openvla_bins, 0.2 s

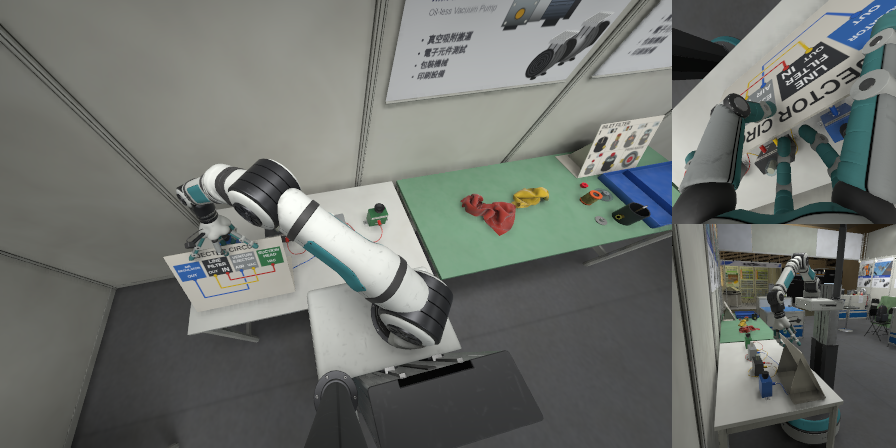R -411 87 846, 5 71 70, -20 -68 70, 40, tips 0 -28 146, 113 -37 129, 16 22 147, -16 22 146, -113 -37 129. Base. Camera 1026, 0 -51 -86

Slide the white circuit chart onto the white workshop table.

127 121 122 128 128 128 65 128 128 128 128 128 128 128 128 128 128 128 128 128 128 128 128 128 128
